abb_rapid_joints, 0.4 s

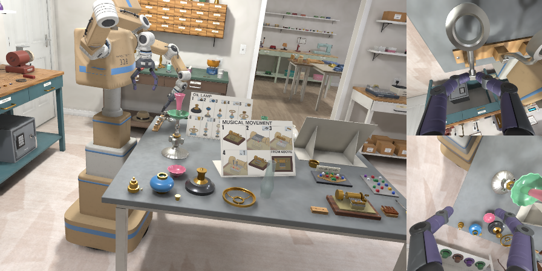R joints 142 42 -121 129 -72 32 142, 303 -282 390, 0 0 -100, 86 50 0, 77, tips 0 -47 146, 0 47 147. L joints 77 48 -126 80 -60 26 -146, 224 378 72, -47 -23 -85, 10 -97 21, 7, tips 0 10 145, 0 -14 145. Torso joints 588. Base. Camera 817 -1772 766, -12 92 -36, 98 17 10
T_ROB_R: MoveAbsJ [141.5,41.9,-120.7,128.8,-71.6,32.0,141.7], vmax, fine, tool0;
T_ROB_R: g_MoveTo 77.2;
T_ROB_R: Set_thumb [0.0,-47.2,145.8];
T_ROB_R: Set_index [0.0,46.6,146.7];
T_ROB_L: MoveAbsJ [77.0,47.6,-126.0,80.1,-59.9,25.6,-145.9], vmax, fine, tool0;
T_ROB_L: g_MoveTo 7.3;
T_ROB_L: Set_thumb [0.0,9.6,144.6];
T_ROB_L: Set_index [0.0,-14.3,144.5];
Set_torso [587.9];
Set_base [0.0,0.0,0.0];

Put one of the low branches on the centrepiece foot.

T_ROB_R: MoveAbsJ [141.5,41.9,-120.7,128.8,-71.6,32.0,141.8], vmax, fine, tool0;
T_ROB_R: g_MoveTo 77.9;
T_ROB_R: Set_thumb [0.0,-47.3,145.8];
T_ROB_R: Set_index [0.0,46.9,146.7];
T_ROB_L: MoveAbsJ [79.2,48.5,-125.5,82.7,-62.1,25.5,-144.1], vmax, fine, tool0;
T_ROB_L: g_MoveTo 0.0;
T_ROB_L: Set_thumb [0.0,-14.7,130.1];
T_ROB_L: Set_index [0.0,19.1,125.4];
Set_base [0.1,-0.1,0.0];
